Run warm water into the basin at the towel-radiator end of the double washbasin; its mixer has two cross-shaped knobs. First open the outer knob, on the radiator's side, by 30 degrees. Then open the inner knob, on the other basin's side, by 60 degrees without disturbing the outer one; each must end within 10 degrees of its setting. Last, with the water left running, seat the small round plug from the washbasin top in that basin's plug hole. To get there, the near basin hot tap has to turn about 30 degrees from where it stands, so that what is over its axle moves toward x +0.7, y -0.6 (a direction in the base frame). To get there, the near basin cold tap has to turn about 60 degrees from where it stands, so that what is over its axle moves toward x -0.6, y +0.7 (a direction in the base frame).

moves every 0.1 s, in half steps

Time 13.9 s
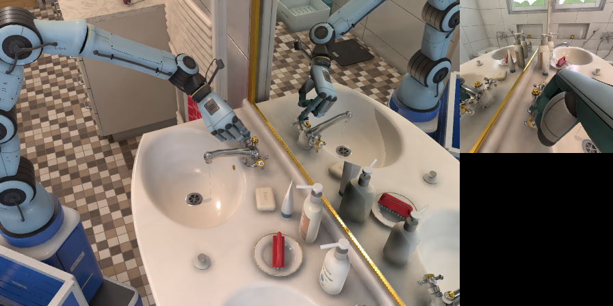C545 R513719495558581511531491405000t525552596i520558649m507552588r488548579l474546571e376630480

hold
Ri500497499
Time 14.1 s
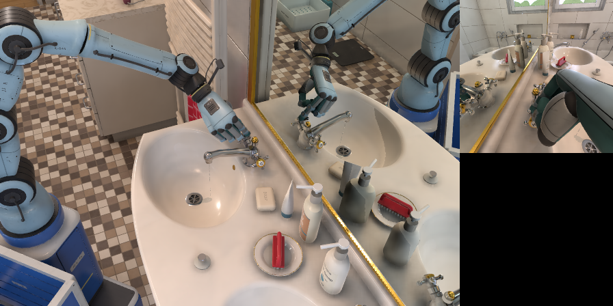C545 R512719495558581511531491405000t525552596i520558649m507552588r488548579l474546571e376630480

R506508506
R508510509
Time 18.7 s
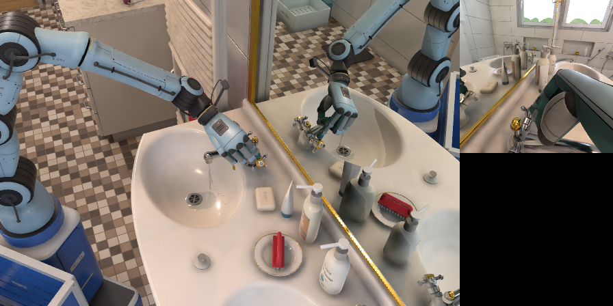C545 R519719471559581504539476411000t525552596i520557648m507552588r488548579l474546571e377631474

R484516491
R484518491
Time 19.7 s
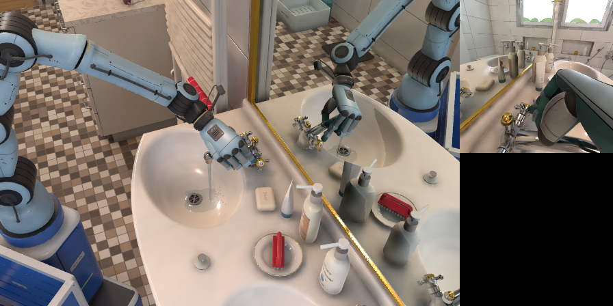C545 R516722469559581503538476411000t525552596i521556648m507552588r488548579l474546571e376631473

Ri499501500
hold
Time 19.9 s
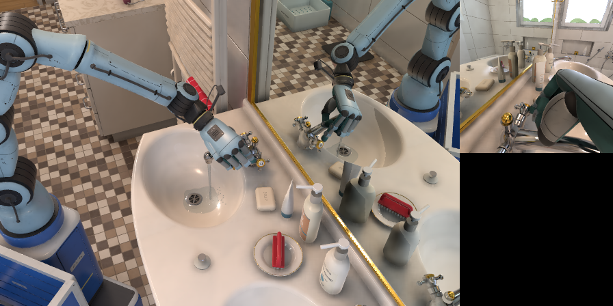C545 R516722469559581503538476411000t525552596i521556648m507552588r488548579l474546571e376631473

hold
R497504501i499503501
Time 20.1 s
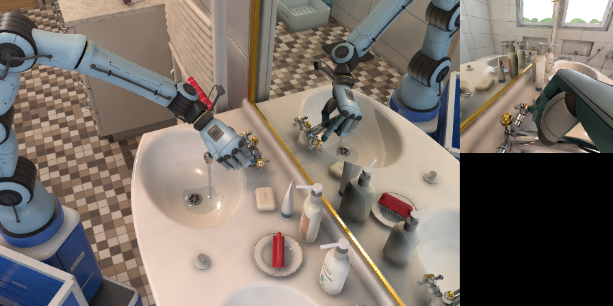C545 R516722469559581503538476411000t525552596i521555648m507552588r488548579l474546571e376631473

R499492504
R494476500
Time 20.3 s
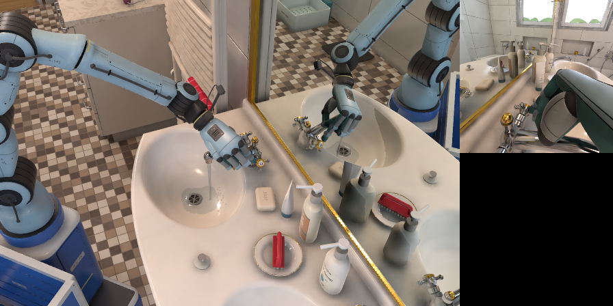C545 R516722469558581503538476411000t525552596i520557648m507552588r488548579l474546571e376631473

R487458494
R476440482
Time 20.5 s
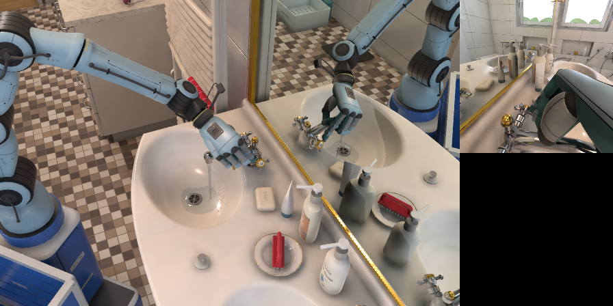C545 R515720469558581503539476411000t525552596i520558649m507552588r488548579l474546571e374630473

R470430470i500499500
R465426458
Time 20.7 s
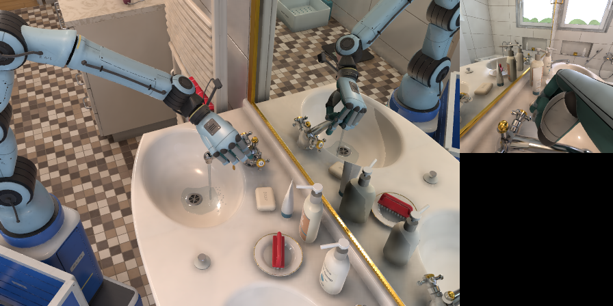C545 R513715467558581503539476411000t525552596i520558649m507552588r488548579l474546571e370628472

R463424451
R468434454
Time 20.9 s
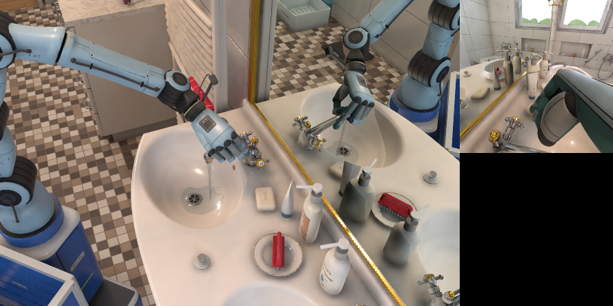C545 R510709464558581503539476411000t525552596i520557648m507552588r488548579l474546571e365626470

R474444463
R482466476
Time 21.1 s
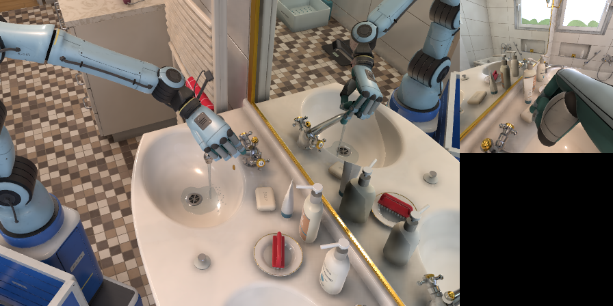C545 R508704460558581503539476411000t525552596i520557648m507552588r488548579l474546571e361625469

hold
hold
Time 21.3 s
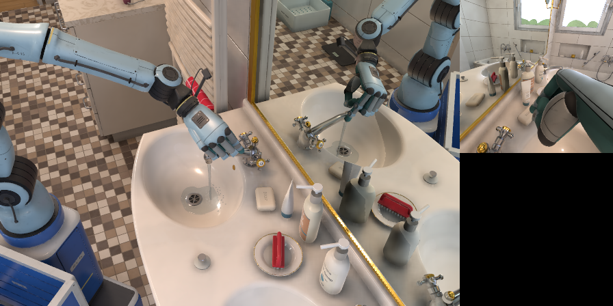C545 R507702459558581503539476411000t525552596i520557648m507552588r488548579l474546571e359625468

hold
R501500498
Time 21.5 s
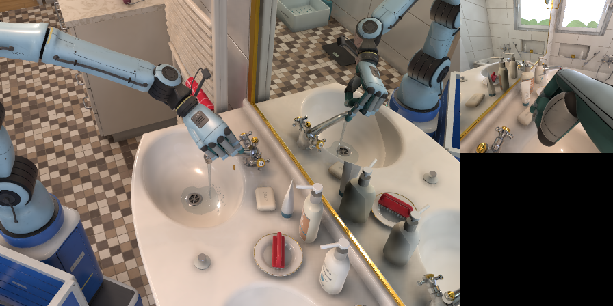C545 R507701459558581503539476411000t525552596i520557648m507552588r488548579l474546571e359625468

hold
hold
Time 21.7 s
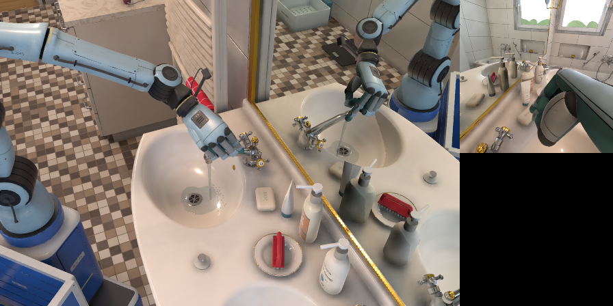C545 R507701459558581503539476411000t525552596i520557648m507552588r488548579l474546571e359625468

hold
hold
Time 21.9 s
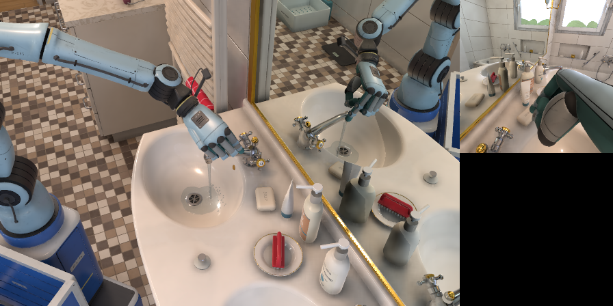C545 R507702459558581503539476411000t525552596i520557648m507552588r488548579l474546571e359625468

Rt500501505i499505502
Rt499496527i498524505
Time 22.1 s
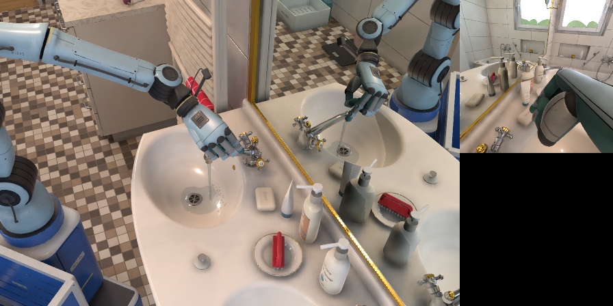C545 R507702459558581503539476411000t525552597i520559649m507552588r488548579l474546571e359625468

Rt496472548i497545504
Rt494444544i499556498l501500500
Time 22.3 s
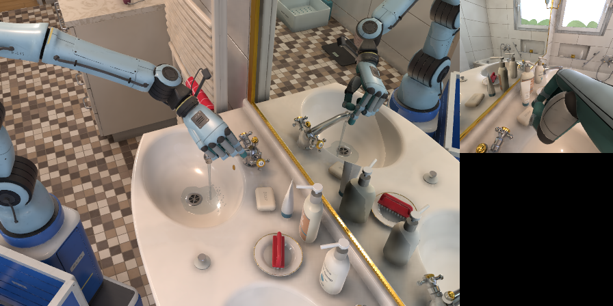C545 R507702459558581503539476411003t523546625i518582653m507552588r488548579l474546571e359625468

Rt495442522i500541495
Rt498466503i501523495
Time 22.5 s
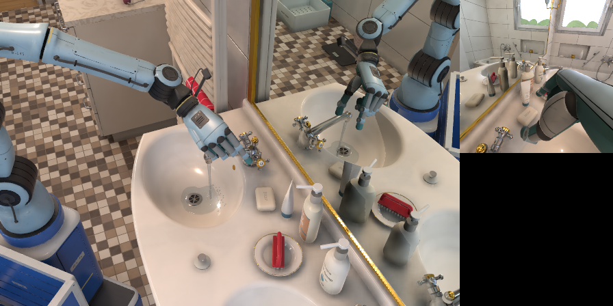C545 R507702459558581503539476411063t519502650i518615651m507552588r488548579l474546571e359625468

Rt499485497i500510497
hold
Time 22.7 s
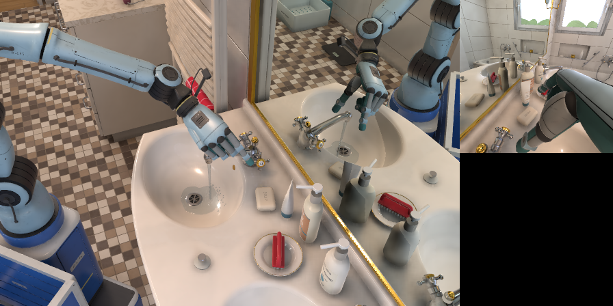C545 R507702459558581503539476411078t519491648i518621649m507552588r488548579l474546571e359625468

hold
hold
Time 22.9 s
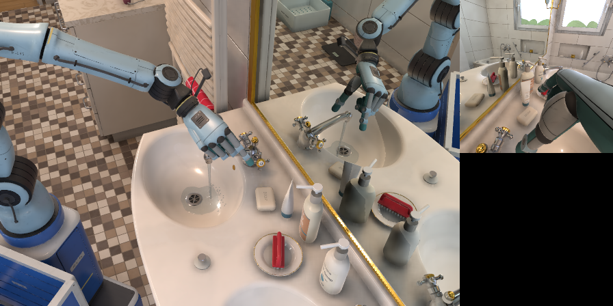C545 R507702459558581503539476411082t518488647i518622648m507552588r488548579l475546571e359625468

hold
hold
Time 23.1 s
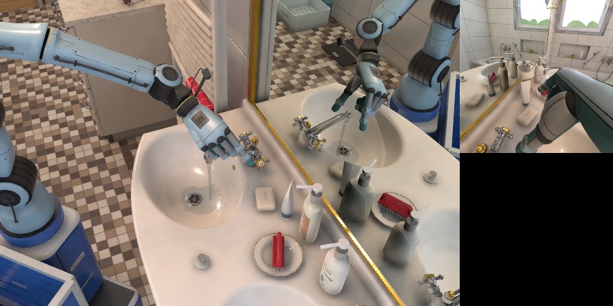C545 R507702459558581503539476411082t518487647i518622648m507552588r488548579l475546571e359625468

R491502481502504501500t500508501i500496501
R483502459504506501500t500511501i500493501
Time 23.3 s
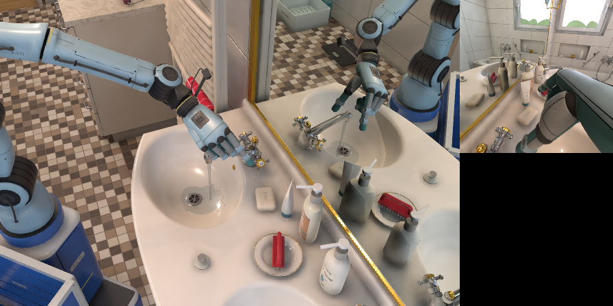C545 R507702458558581503538476411079t518489647i518621649m507552588r488548579l475546571e359625468

R471504430506510500500t500513501i500491500
R462506408508512500500t500511500i500493499
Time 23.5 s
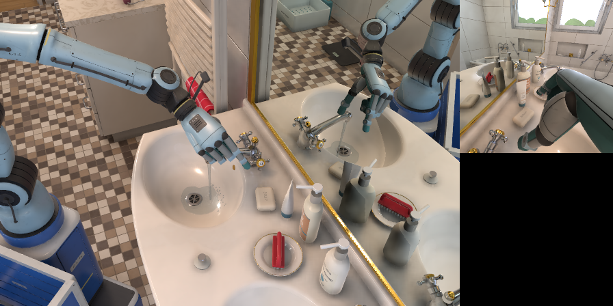C545 R505702454558582503536478410066t518498648i518613651m507552588r488548579l475546571e357624467

R455506390510514501500t500511500
R450508378510516501500t500511500i500495499
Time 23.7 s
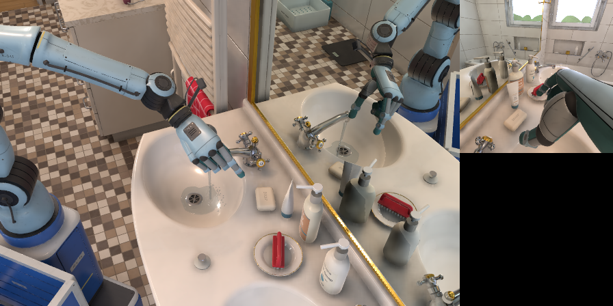C545 R502702446558581503533480408057t518505648i518608650m507552588r488548579l475546571e354624466

R450508373510516501500t500511500i500493500
R448508373512516502500t500511500i500491500
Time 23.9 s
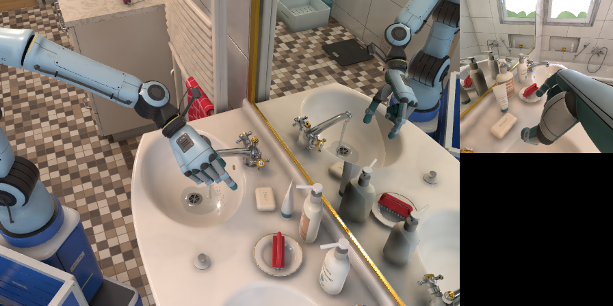C545 R498703436558581503529483406048t518512648i518605649m507552588r488548579l475546571e352624465

R448508373512516502500t500510500i500490500
R448510371512518502500t500508500i500489500
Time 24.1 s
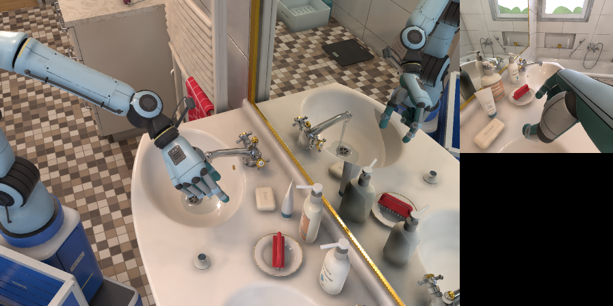C545 R494704426558582504526487404038t518519648i518598649m507552588r488548579l475546571e349623464

R448514373510518501500t500502500i500489500
R449522375510518501500t500502500i500495500
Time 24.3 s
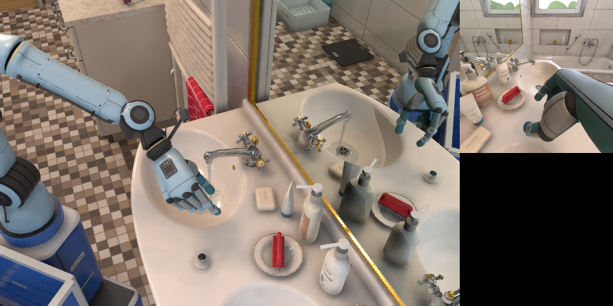C545 R490705416558582504521490403031t518522648i518591649m507552588r488548579l475546571e348623463

R454536387510518501500t500499500i500499500
R459552403510518501500t500509498i500491498m501500499r500500498l500501499
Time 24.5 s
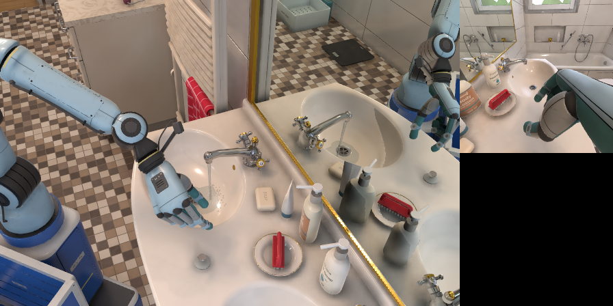C545 R486707406558581504517493402030t518522648i518590649m507552588r488548579l475546571e348623462

R469570425510516503500t500501500i499498500m501500500r499500500l500501500
R476578444510514503500t500505499i500494499l501500500
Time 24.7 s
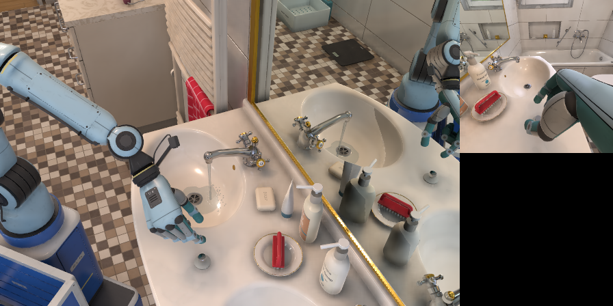C545 R483712400558582504513496401023t518527647i518585649m508552587r488548578l474547571e350623461

R485574460508512502500t500497501i500503501m500500501r500500501
R488560471506510500500
